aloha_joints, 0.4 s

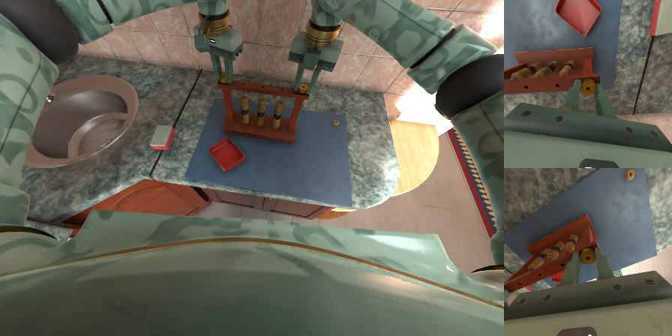R joints 84 21 -72 77 123 -127 -61, 533 -115 226, -1 1 -100, -35 -94 0, 27. L joints 98 19 -95 68 128 -106 59, 562 119 227, 1 0 -100, 40 92 0, 26. Torso joints 424. Base. Camera 102 4 559, 44 3 -90, 7 -100 0
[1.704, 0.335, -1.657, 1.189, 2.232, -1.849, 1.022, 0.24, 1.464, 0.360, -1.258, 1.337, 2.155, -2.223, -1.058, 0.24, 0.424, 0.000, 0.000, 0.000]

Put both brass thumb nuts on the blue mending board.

[1.794, 0.319, -1.820, 1.184, 2.314, -1.737, 1.841, 0.00, 1.372, 0.328, -1.102, 1.340, 2.145, -2.386, -1.861, 0.00, 0.424, 0.000, 0.000, 0.000]
